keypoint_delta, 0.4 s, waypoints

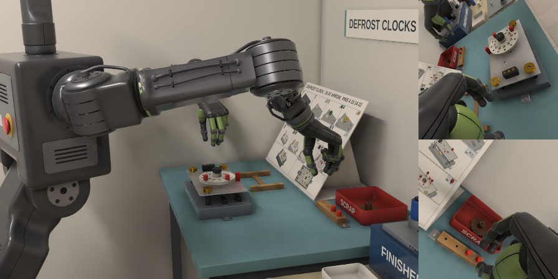R 263 387 1224, 1 100 1, 97 -1 24, 20, tips 15 29 124, 24 64 125, 6 64 125, -10 40 66, -22 39 60. L -8 383 1551, 1 100 1, -49 0 87, 47, tips 15 -16 124, 23 -78 126, 6 -78 125, -10 -41 66, -22 -39 60. Base. Camera 514, -1 24 97, 100 3 0

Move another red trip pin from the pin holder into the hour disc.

R532557491504501500494501502t500500500i500500500m500500500r500500499l500500500 L500500500498500504502500496t500500500i500500500m500500500r500500500l500500500 B500500500
